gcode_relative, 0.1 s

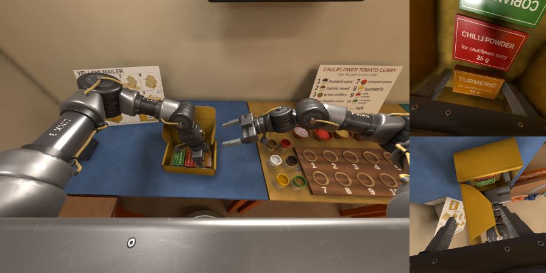R 459 -87 172, 6 86 -50, -100 7 -1, 84. L 425 3 19, -2 -24 -97, 100 -4 -1, 100. Base. Head 0 54. Camera 123 0 627, 58 0 -81, 0 -100 0

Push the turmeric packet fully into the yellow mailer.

T2 G91 G1 X-0.2 Y-0.3 Z0.3 A0.0 B0.0 C0.0 S75.3
